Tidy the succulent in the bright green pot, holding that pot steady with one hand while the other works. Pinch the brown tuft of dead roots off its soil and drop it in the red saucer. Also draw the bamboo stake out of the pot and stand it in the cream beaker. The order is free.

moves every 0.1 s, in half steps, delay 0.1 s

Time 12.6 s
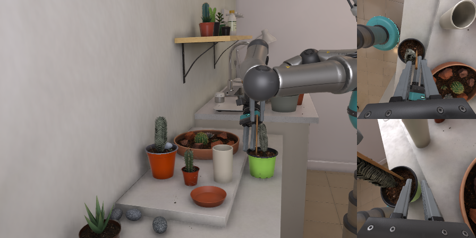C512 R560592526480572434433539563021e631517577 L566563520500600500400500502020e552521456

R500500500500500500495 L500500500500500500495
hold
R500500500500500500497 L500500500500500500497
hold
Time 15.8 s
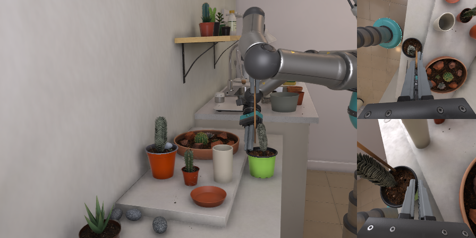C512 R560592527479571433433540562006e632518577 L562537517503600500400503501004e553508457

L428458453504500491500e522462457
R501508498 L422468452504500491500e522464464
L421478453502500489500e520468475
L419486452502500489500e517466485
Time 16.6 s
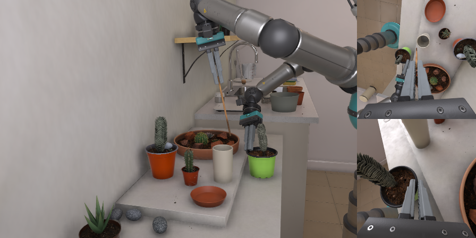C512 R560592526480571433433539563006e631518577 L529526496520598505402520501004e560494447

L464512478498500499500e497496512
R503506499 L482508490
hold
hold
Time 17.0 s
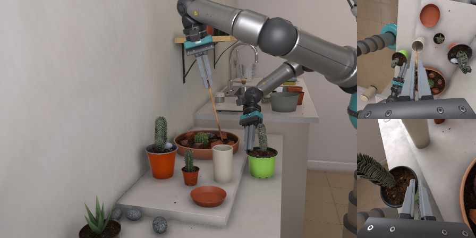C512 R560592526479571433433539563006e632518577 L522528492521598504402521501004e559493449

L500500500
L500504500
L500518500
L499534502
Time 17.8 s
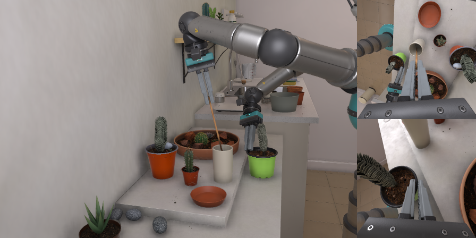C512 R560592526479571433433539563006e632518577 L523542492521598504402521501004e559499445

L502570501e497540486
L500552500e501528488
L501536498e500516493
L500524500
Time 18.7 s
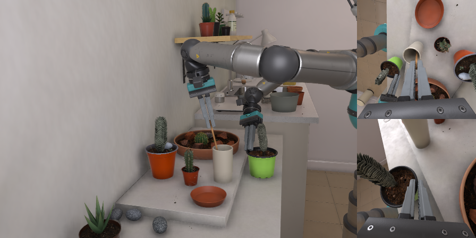C512 R560592526479571433433539563006e632518577 L524559492521598504402521502004e558508441

L497500501500502500508
L500500500
hold
L497492501500500500509
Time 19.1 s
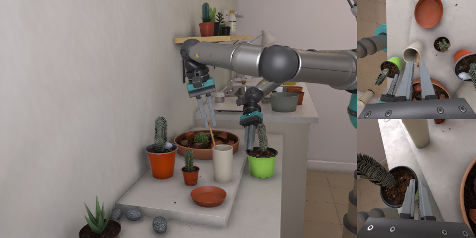C512 R560592526479571433433539563006e632518577 L523559492521598504402521503012e558508442

L493482500
L497466498500500500508
L506454495
L532466500503502502496
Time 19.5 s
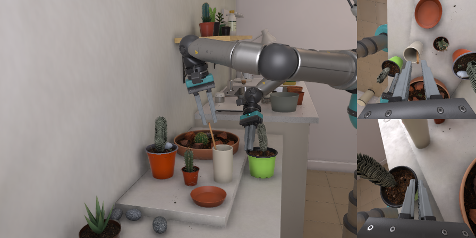C512 R560592526479571433433539563006e632518577 L523553492521598504402521502021e558507442

L565498515511508505500
L584528526518514510495
L588544534520516509495
L589550536522516510500
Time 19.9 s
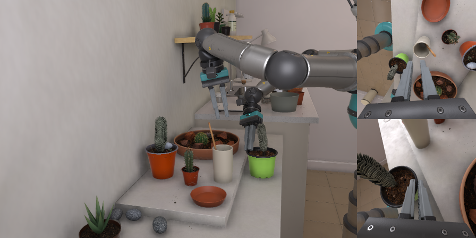C512 R560592526479571433433539563006e632518577 L537554495516598512402514511013e564516432

L588552538523516509496
L586554537523516509500
L583558537520516509497
L571564538515512506500
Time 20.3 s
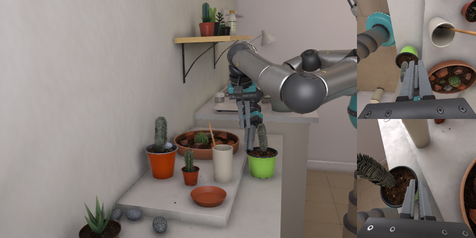C512 R560592526479571433433539563006e632518577 L554564502511596525403505524007e569525425

L552574538509508504500
L534570532
L520554523
L510534514e489484505
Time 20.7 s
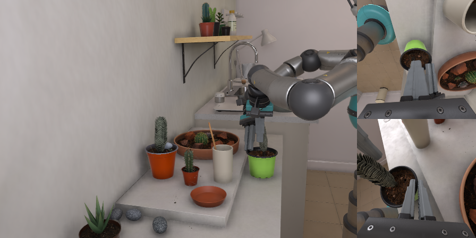C512 R560592526479571433433539563006e632518577 L567580511510594532405500530000e570525425

Le496490502
hold
hold
hold
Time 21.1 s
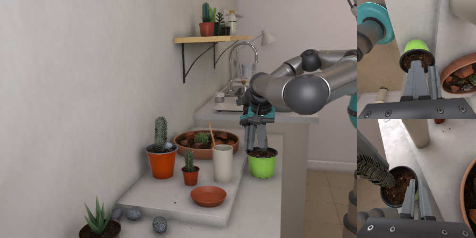C512 R560592526479571433433539563006e632518577 L568583512510594532405500530000e569524425

L497514498503492499500
L496526495506486499500
L499532494506486499500e515504486
L499532497504488501500e508496491
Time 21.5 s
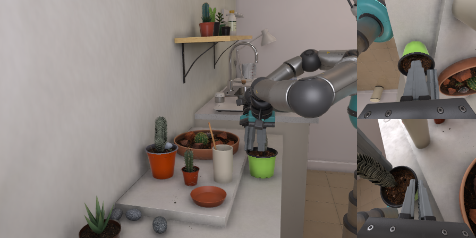C512 R560592526479571433433539563006e632518577 L568587511508593535403500524000e571525423

L499528502
L499520504
L501512503
hold
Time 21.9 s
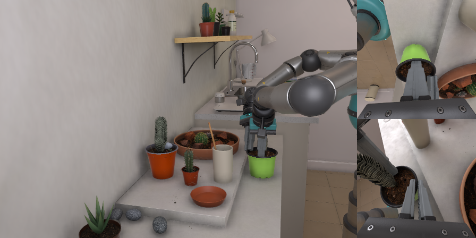C512 R560592526479571433433539563006e632518577 L568592512507593537402499520000e571524423

L499502502501508498500
L498500503504518498500
L496500507505526496500
L496500507505530496500
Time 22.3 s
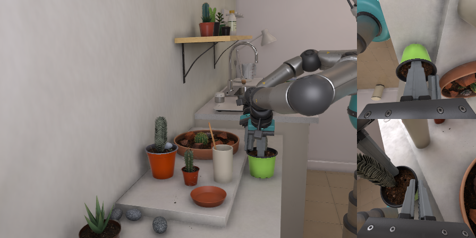C512 R560592526479571433433539563006e632518577 L568593512513592538405500532000e570524424

L497498508507530497500
L498498506507530497500
L497500508507530497500
L497500508507530497500
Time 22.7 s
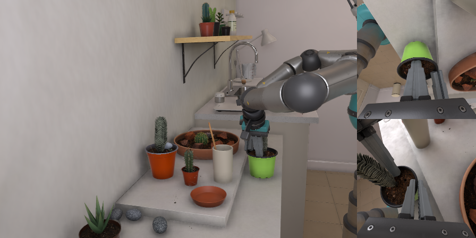C512 R560592526479571433433539563006e632518577 L567592514524589538415500553000e568523427

L498500506506526499500
L496498502503520499506
L495490497
L493480493499498502515
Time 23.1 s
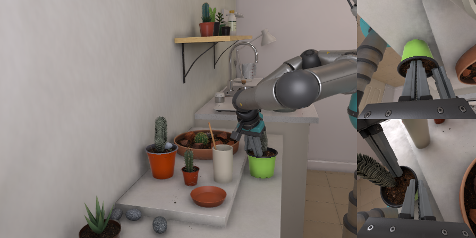C512 R560592526480571433433539563006e632518577 L567591514530588536424500565002e566522429

L497480493495488504500
L501488498489480505520
L504494501487478505500
L506494502487478508519
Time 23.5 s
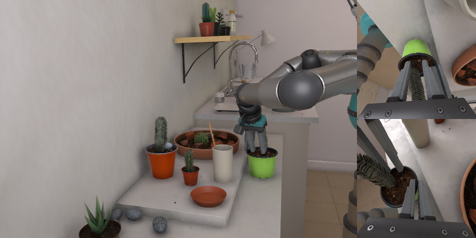C512 R560592526479571433433539563006e632518577 L567588513522592533416501555031e567522428

L506494502487478508500
L504494501488478507513
L503494502489482505500
L503496499492486504500
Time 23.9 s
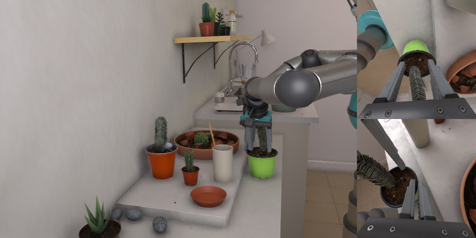C512 R560592526479571433433539563006e632518577 L568587514513595529409500542052e566521429

L502498501496492502500
hold
L500500500
hold
L500500500500500500496
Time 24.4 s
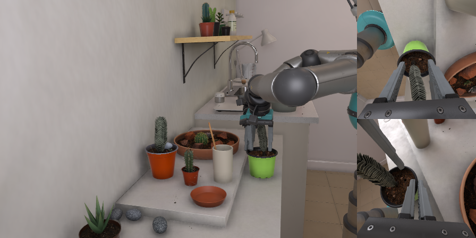C512 R560592526479571433433539563006e632518577 L568586514510596527407499537052e565520430

L501500498503498499500
L501500496504496498496
L500500493505496496496
L500500493507494497496
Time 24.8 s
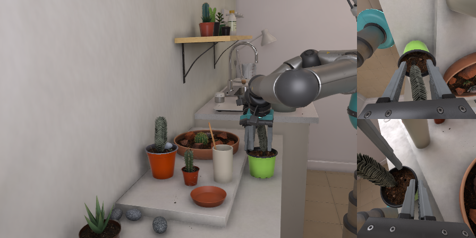C512 R560592526479571433433539563006e632518577 L568586513510595528407499536046e566521429

L500498493507494497496
L502498494507494497496
L501500496507496497496
L499502494504496498496
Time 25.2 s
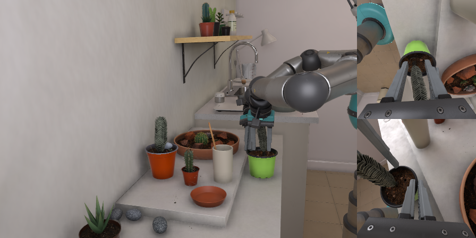C512 R560592526479571433433539563006e632518577 L569586512511594534405500532038e570523424

L499512497501498498496
L500524500500500500496
L499526502500500500496
L498522503500500500496
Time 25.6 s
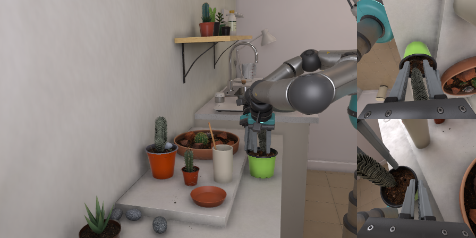C512 R560592526479571433433539563006e632518577 L569589511512593536405500530028e571523423

L498520503500500500496
L498522503500500500496
hold
L497522505500500500496
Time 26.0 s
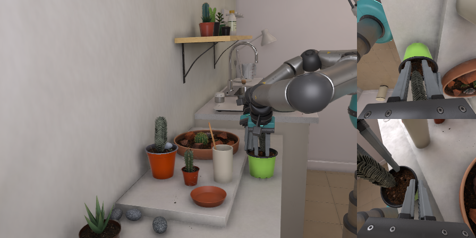C512 R560592527479572433433539563006e632518577 L569590511512593536405501531024e570523424

L496522507502506501500
L497520508506514499496
L498508506508524498500
L498502506509528497496
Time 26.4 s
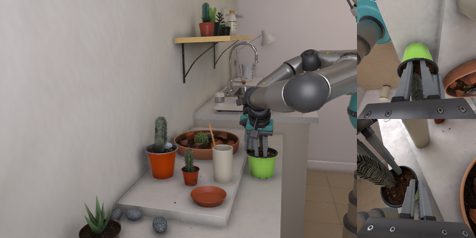C512 R560592527480571433433539563006e632518577 L569593513516591537408501538016e569523425

L497500508508524496500
L498500506507518497497
hold
L499500502500502500497
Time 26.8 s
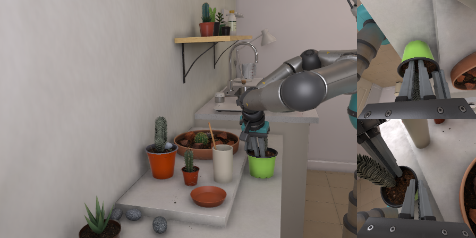C512 R560592527480571433433539563006e632518577 L568593514524589539415500552008e568522426

hold
hold
hold
L500500500
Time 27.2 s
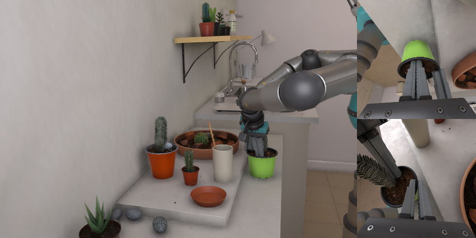C512 R560592527480571433433539563006e632518577 L568593514524589538415500553001e568522427

L499494497
L498482492500498500500
L498476492497490501500
L503482495493478503500
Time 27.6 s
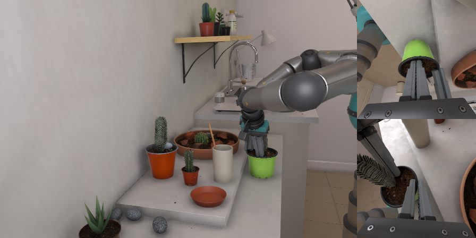C512 R560592527480571433433539563006e632518577 L568590513523589539414500551001e569522425

L508488496492472504500
L511490495492470502500
L509488497492470502500
L509488497491470503500
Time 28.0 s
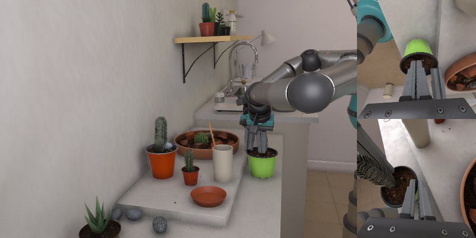C512 R560592527480571433433539563006e632518577 L570587512513592537405501532001e571523423

L507490497493472503500e503506499
L507492497494478501500
L504494498494486501500
L503498499497494501500
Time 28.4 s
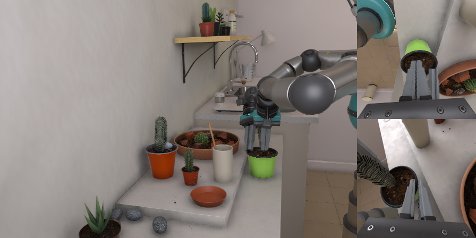C512 R560592527480571433433539563006e632518577 L571585511505594534401500514001e571523423

hold
hold
R503506502501510498500 L497500501
R507506504501520498500 L496500499500502500500
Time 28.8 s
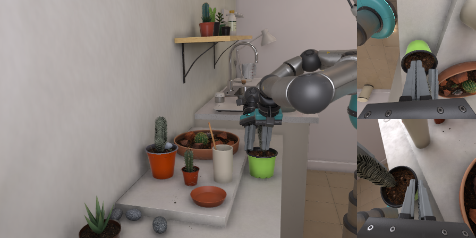C512 R560592527480571433433539563006e632518577 L572585511504594534401500513001e571523423

R509506508503528499500 L496500499500504500500
R512506511501530498500
R515506510501532498500 L498500499500504500500
R516506508501534498500 L497500498
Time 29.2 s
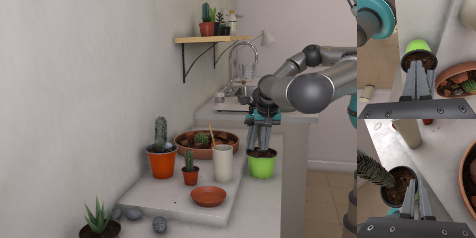C512 R562592528465571439448539576006e637511583 L571585511505594534401500515001e571523423

R516506508499534497500 L497500498501502498500
R517504507499532497500 L496500499501502498500
R518504505501532498500 L497500501500502500500
R517504504499532497500
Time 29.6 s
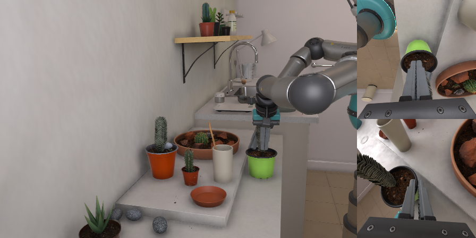C512 R564592530452571449467539586006e639506584 L570585511506594534401500516001e571523423

R515504503499528497500
R512504503501522498500
R508504503502512497500
hold
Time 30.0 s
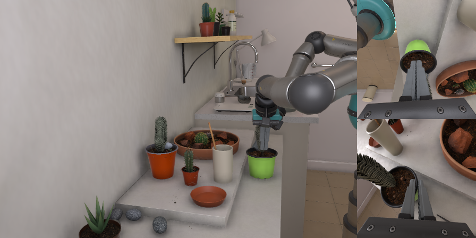C512 R567592531442571461487539591006e638499582 L570585511506594534401500517001e571523423

hold
L498514496503496499500
R503504499 L496526495503492499500
L496530495503490499500
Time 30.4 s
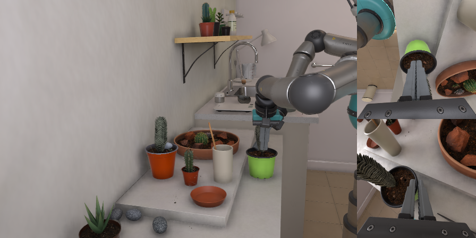C512 R567592531442572461487539591006e638499581 L570586511506594535401500516001e572523422

L497528501503494499500
L499524502
L499518504
L501510503500498500500
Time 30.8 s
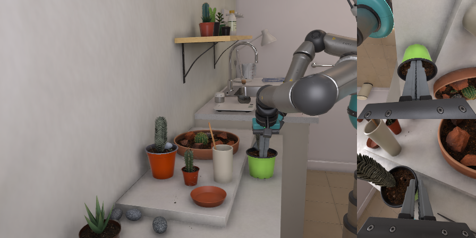C512 R567592531442572461487539591006e638499581 L570592511505593537401500512001e572524422

L500504500
L501504503506500499500
L500504507510500500500
L499504509510500500500
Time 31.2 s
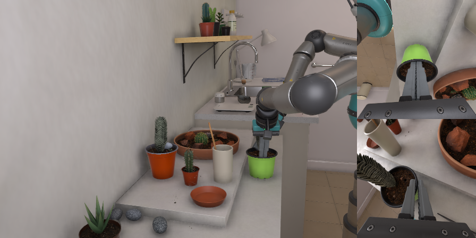C512 R567592531442572461487539591006e638499581 L570593511505592540401500511001e573524421

L497502508510500500500
L497492498506502499500
L497480491500508500510
L497480498496520502500
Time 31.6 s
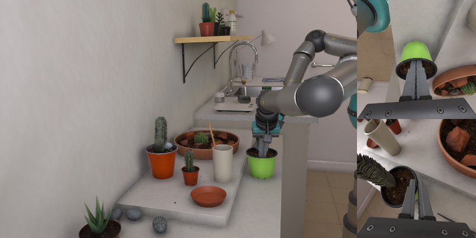C512 R567592531442572461487539591006e638499581 L569592512506589544401500513001e576524419

L495488504495530504519
L494494508493534503500
L496494507493536503511
L496494507492536504500
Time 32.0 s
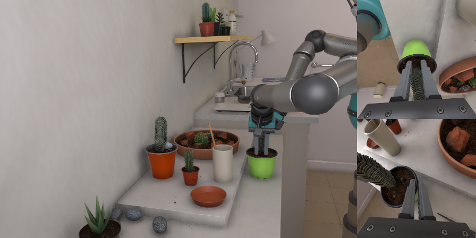C512 R567592531442572461487539591006e638499581 L568589512513592538406499534024e570522424

L493494507492534504510
L494494508492534504500
L496494507492536504509
L494494505493536503500
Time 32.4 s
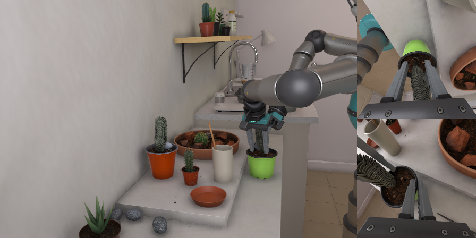C512 R567592531442572461487539591006e638499581 L567588514519594528419499558043e564520431

L494494505493534503506
L497496505495528504500
L497496505495522504500
hold
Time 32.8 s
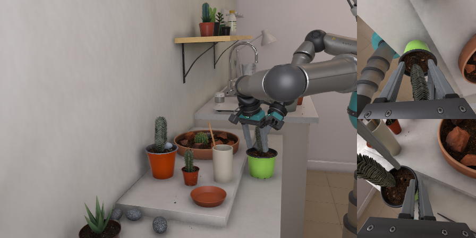C512 R567592531442572461487539591006e638499581 L566587515522596520433500575053e561519436

L499500502500504500500
hold
hold
L503506499501492498500
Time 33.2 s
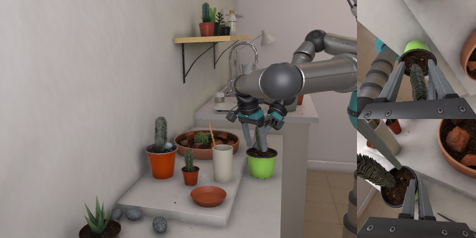C512 R567592531442572461487539591006e638499581 L566587515522596518438500578053e560518438

L506512502502486497500
L507518504504482498500
L507520504504482498500
L505520503502488497500
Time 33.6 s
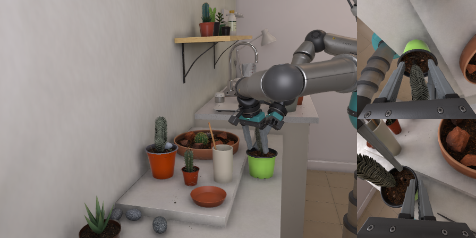C512 R567592531442572461487539591006e638499581 L567589516522595521431500573053e560519437

L502518504
L502516504
L502514501
hold
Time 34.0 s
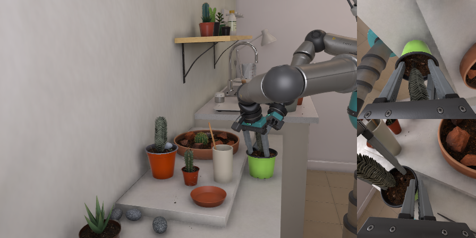C512 R567592531442572461487539591006e638499581 L568593516522595523428500569053e560520437

hold
hold
L499502502500504500497
L500502500500508500500
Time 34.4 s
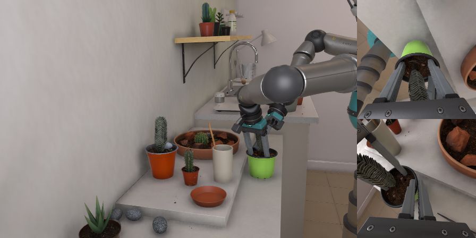C512 R567592531442572461487539591006e638499581 L568594516523595523428500569053e560520437

L500502500
L502502501500502500497
hold
L499502502502500501497
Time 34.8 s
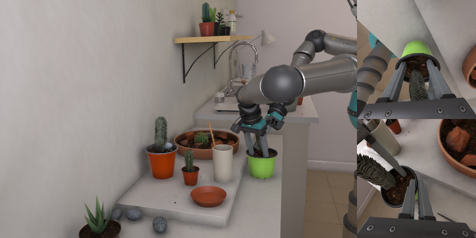C512 R567592531442572461487539591006e638499581 L568594516523595522430500572047e560520438

hold
L499502502
L499502502500500500500
hold
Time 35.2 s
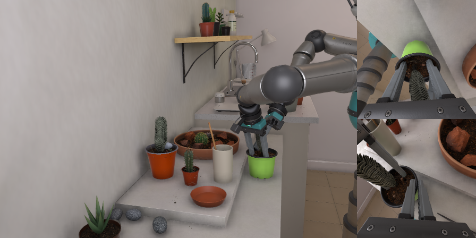C512 R567592531442572461487539591006e638499581 L568594516523595523430500572046e560520437

hold
L498490499
L495478497
L488468485
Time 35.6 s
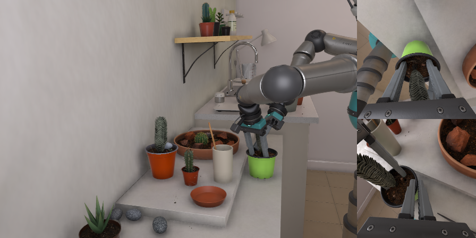C512 R567592531442572461487539591006e638499581 L568593516523595523430500572045e560520437

L481466470
L476474443500498500500
L473486419500494500500
L474496407499486502500
